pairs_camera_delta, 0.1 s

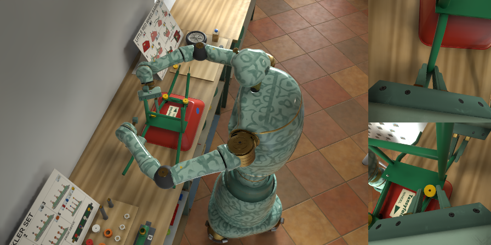R -152 -49 1816, 18 96 22, -96 22 -16, 33. L -220 108 1777, 15 31 94, 90 35 -25, 15. Base. Camera 2391, 0 -59 -80

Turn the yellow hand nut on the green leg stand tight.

R: position x=-1 y=+1 z=-1 rotation rx=+0.2 ry=-6.3 rz=-7.8 | L: position x=-1 y=+1 z=-1 rotation rx=-0.1 ry=+0.0 rz=+0.2 grip=-15 | base forward=+0 left=+0 turn_left=+0.0
